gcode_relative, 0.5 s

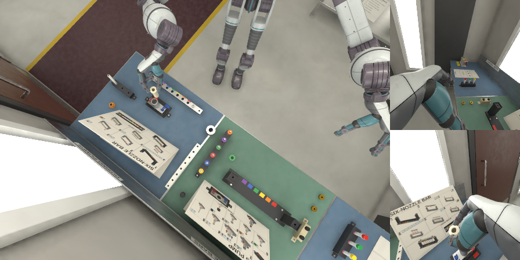R 686 -367 1110, 63 25 -74, 36 -93 -1, 14, tips 21 33 153, 23 80 155, 9 56 79. L 743 484 1236, 62 -17 -77, -26 -96 0, 119, tips 21 14 152, 30 -130 154, 6 -130 154. Base. Camera 990 -75 2014, -18 -6 -98, -25 97 -1

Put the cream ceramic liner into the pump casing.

T1 G91 G1 X-11.0 Y-52.0 Z-54.9 A0.0 B0.0 C0.0 S0.0
T1 M100 (thumb) 1.0 0.4 0.0
